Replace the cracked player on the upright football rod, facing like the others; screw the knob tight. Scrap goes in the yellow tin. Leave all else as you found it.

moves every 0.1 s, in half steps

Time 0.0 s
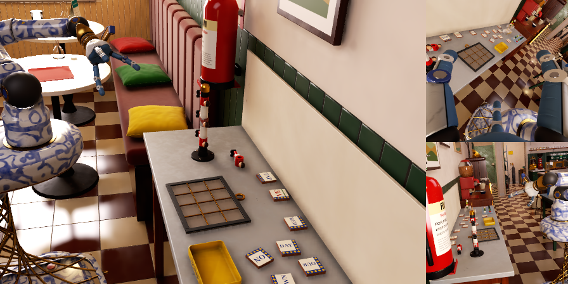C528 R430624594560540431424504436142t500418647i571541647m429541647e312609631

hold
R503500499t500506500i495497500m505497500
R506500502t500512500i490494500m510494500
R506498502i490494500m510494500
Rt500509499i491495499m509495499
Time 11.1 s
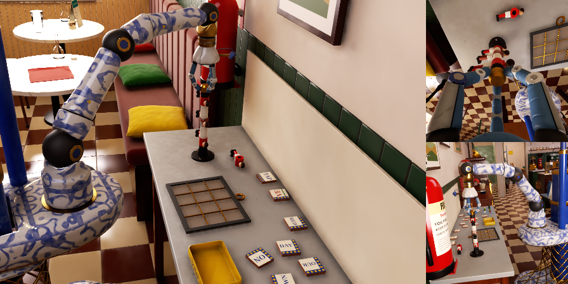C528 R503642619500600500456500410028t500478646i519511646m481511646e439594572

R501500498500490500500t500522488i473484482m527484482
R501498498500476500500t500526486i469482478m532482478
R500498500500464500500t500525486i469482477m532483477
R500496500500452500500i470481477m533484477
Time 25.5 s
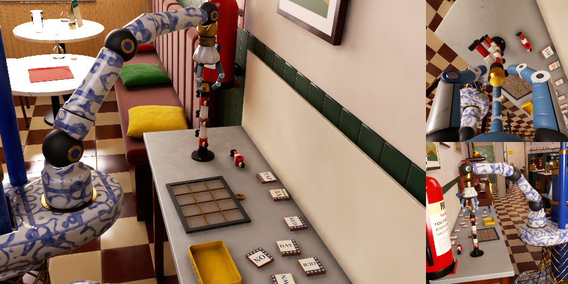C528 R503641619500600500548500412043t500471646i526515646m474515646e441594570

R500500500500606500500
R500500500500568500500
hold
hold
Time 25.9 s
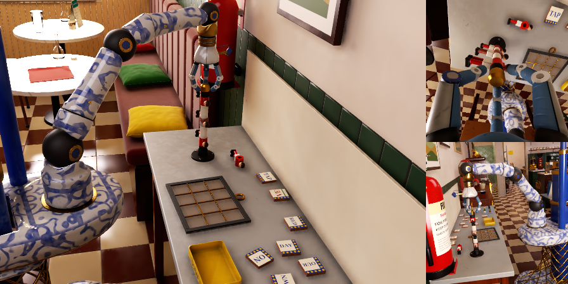C528 R503641619500600500499500400043t500471646i526515646m474515646e440594571

hold
Rt500502500i499499500m502499500
Rt500508500i494496500m507496500
Rt500505500i495497500m504498500
R500498500500498500500t500504499i494497499m506497498
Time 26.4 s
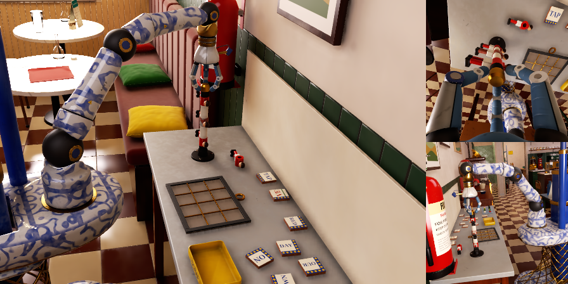C528 R503641619500600500500500400033t500476646i522512646m479512647e440594571

R500498500500496500500t500501500i499500500m501499500
R500500500500490500500t500504500i497498500m504498500
R500500500500468500500t500503501
R498500499500444500500t500499501i497498501m501500501
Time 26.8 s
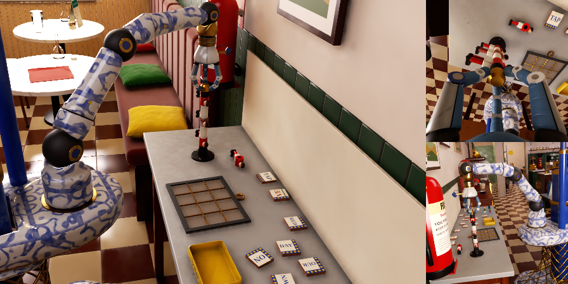C528 R503641619500600500510500401029t500478647i519511646m480511647e440594571

R501500498501420498500t500502499i498499499m503498499
R501500498501402498500t500509496i491495496m512495495
R500498500500394500500t500515493i484490491m519490490
R500498500500392500500t500516492i482488489m520489488
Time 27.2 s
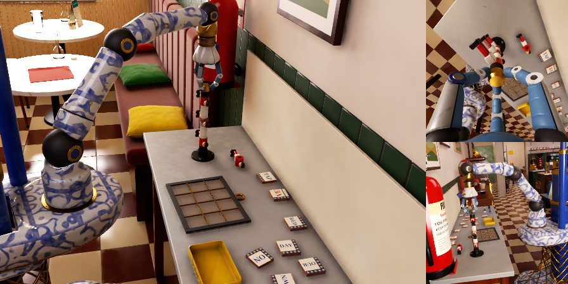C528 R503641619500600500569500427026t500479646i517511646m482510646e441593569

R500498500500392500500m519489489
R500498500500392500500t500515493
R500498500500392500500i484489490
R500496500500392500500
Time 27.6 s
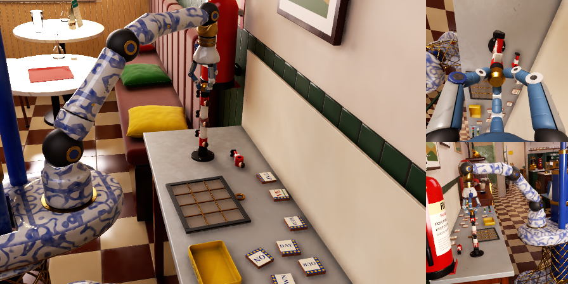C528 R503641619500600500600500497025t500479646i517511645m483510646e443593567

R499496497500392500500
R499498497500392500500
R499498497501392498500
R501498498500392500500
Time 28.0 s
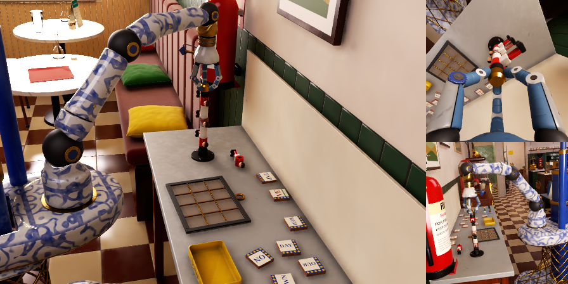C528 R503641619500600500574500568025t500480646i517511645m483510646e444592565

R501498498500392500500
R501498498500392500500
R501498498501392498500i483488490m517488489
R501498498500392500500
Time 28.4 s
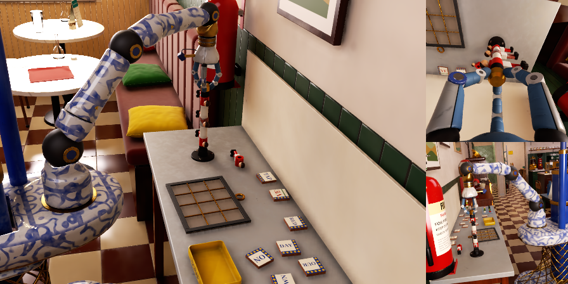C528 R503641619500600500505500600025t500480646i517511645m483510646e446592563

R501498498500392500500
R501498498500392500500
R501498498501392498500
R501498498501392498500
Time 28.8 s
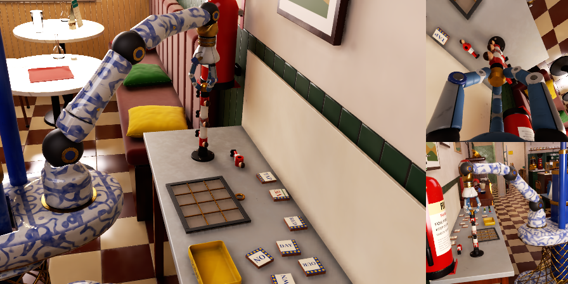C528 R503641619500600500433500574025t500480646i517511645m483510646e448593561

R501498498501392498500
R501498498500392500500
R501498498500392500500
R503498499501392498500
